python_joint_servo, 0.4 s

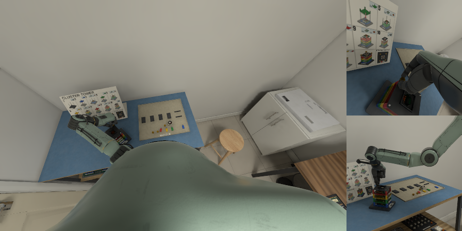R joints -46 34 65 -37 -100 89, 591 355 160, 0 0 -100, 66 -75 0, 3, tips 19 41 148, 21 72 150, 8 54 75, -13 51 68. Torso joints 826. Base. Camera 98 -13 941, 52 -11 -85, -20 -98 0
arm.servo_j([-0.807, 0.589, 1.140, -0.652, -1.749, 1.551])
arm.gripper.move(0.003)
arm.move_thumb(0.019, 0.041, 0.148)
arm.move_index(0.021, 0.072, 0.150)
arm.move_middle(0.008, 0.054, 0.075)
arm.move_ring(-0.013, 0.051, 0.068)
torso.move(0.826)
base.move(0.000, 0.000, 0.000)

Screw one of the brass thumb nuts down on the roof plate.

arm.servo_j([-0.774, 0.437, 1.394, -0.579, -1.535, 1.067])
arm.gripper.move(0.004)
arm.move_thumb(0.020, 0.039, 0.148)
arm.move_index(0.021, 0.073, 0.150)
arm.move_middle(0.008, 0.054, 0.076)
